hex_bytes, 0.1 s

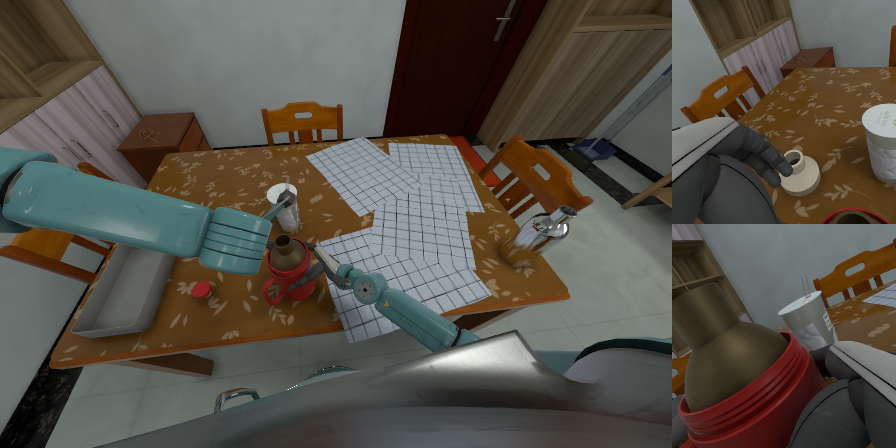R -118 557 285, -94 33 -12, -13 0 99, 96, tips 15 -10 123, 21 109 121, 4 109 125. L -171 400 271, 17 93 33, 90 -1 -44, 52, tips 15 -13 125, 21 -80 125, 4 -80 125. Base. Head -13 52. Camera 679, 0 79 61, 100 0 0

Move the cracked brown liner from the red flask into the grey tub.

80080080080080080011880080080080080080080080080081F86780E7EB839844756800800800800800800800800800800800800800800
